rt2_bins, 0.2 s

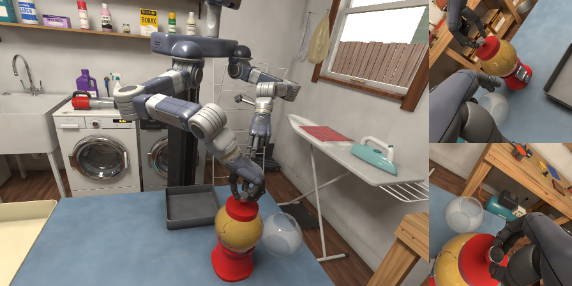R 531 -447 1093, 1 -1 -100, 81 58 0, 20, tips 14 30 124, 24 67 125, 6 63 125, -10 42 56, -22 42 51. L 432 -207 1105, 0 0 -100, -38 93 0, 96, tips 15 12 123, 23 -106 124, 6 -106 125, -10 -40 67, -21 -39 59. Base. Camera 712 -892 1468, -50 75 -43, 81 58 9

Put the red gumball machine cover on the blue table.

0 127 128 129 128 128 206 241 128 128 128 128 128 128 128 128 128 128 128 128 128 128 128 128 128 128 128 128 128 0 128 128 128 128 128 128 128 128 128 128 128 128 128 128 128 128 128 128
